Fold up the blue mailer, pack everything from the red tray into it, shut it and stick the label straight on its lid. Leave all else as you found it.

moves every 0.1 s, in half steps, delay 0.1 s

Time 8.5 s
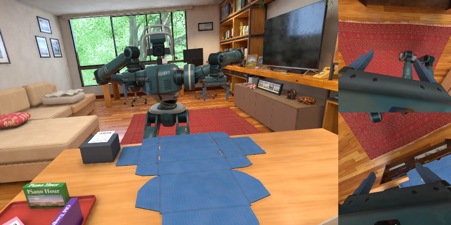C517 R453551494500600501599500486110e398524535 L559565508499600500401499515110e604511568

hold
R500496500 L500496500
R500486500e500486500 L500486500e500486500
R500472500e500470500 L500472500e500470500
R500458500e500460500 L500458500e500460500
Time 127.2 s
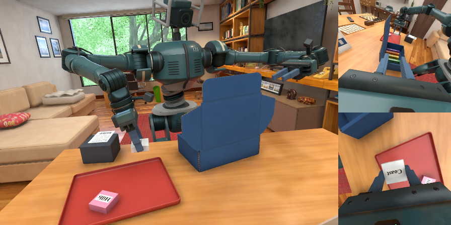C517 R478570392525597503515500401054e410498439 L601530433411529464462500593032e644515527

R616502551500488500500
R617502542501484498500
R617500536501482498500e582490458
R612500530500482500500e585490463
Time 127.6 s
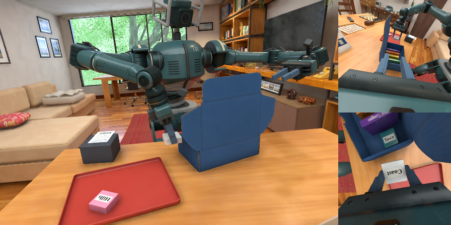C517 R500570401525597506525500403054e420497432 L601530433411529464462500593032e644515527

R601502524498482499500e583498469
R579506519500486497500e566504478
R557510515501490498500
R531506506
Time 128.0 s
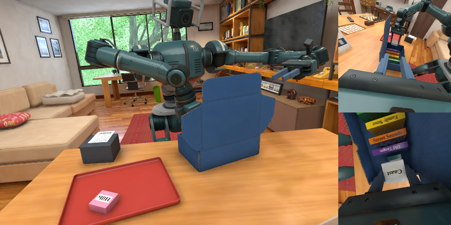C517 R522572406524597510537500407054e441496424 L601530433411529464462500593032e644515527

hold
R500500500498500499500
hold
hold
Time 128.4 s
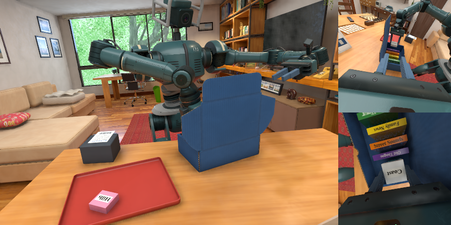C517 R523572406524597509537500407054e441496424 L601530433411529464462500593032e644515527

R497518498
R492538497
R496550499
R500552500
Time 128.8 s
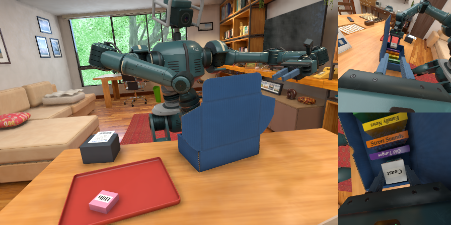C517 R522579406524597509537500407054e442500423 L601530433411529464462500593032e644515527

R500544500
R498532499
R500526500
R500522500500500500514
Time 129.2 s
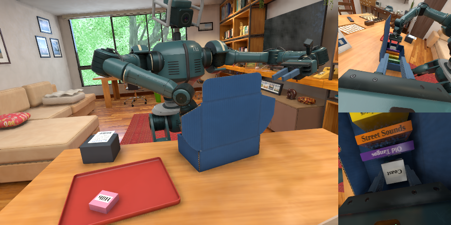C517 R522587406524597509537500407054e443504423 L601530433411529464462500593032e644515527

R500512500500500500509
hold
R500500500
R500496500
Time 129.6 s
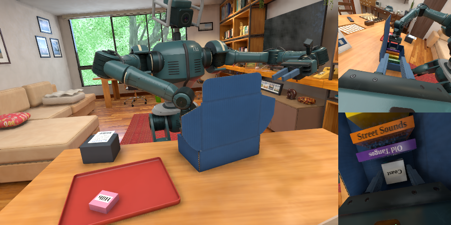C517 R522589406524597509537499407063e443505423 L601530433411529464462500593032e644515527

R500472500
R500444500e492468504
R499428502e491460505
R494428501500500500503e487462507
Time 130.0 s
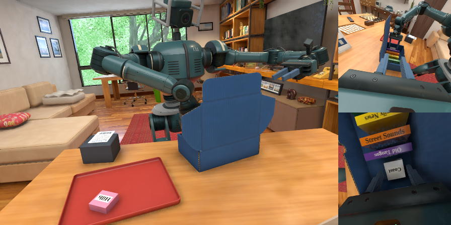C517 R522581406524597509537499407063e442502423 L601530433411529464462500593032e644515527

R478446495499496502500
R456466491500492503506
R424478483499488504500
R399484476498482506504
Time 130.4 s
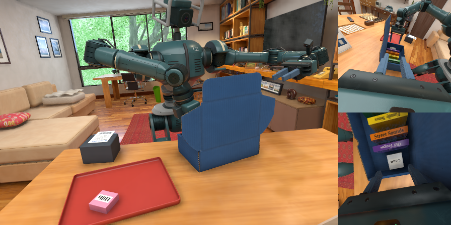C517 R515570404523597510541499409072e437496425 L601530433411529464462500593032e644515527

R386488466497476508500
R382490455495472506503e438500530
R385496439494468508500
R393500428493464509500
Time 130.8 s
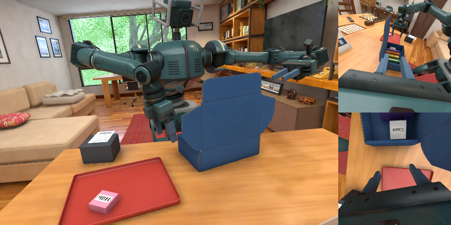C517 R486567394516598510560498420079e419496433 L601530433411529464462500593032e644516527

R399506418491462511500
R404510409490460510500
R411512406490458510500
R412512405490458510500e528508484
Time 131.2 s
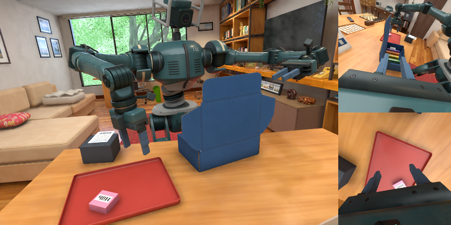C517 R465569375507600506582498442079e419500432 L601530433411529464462500593032e644515527

R423510414491462508500
R436510424489468507500
R454522446492476507500
R473532466495486503500
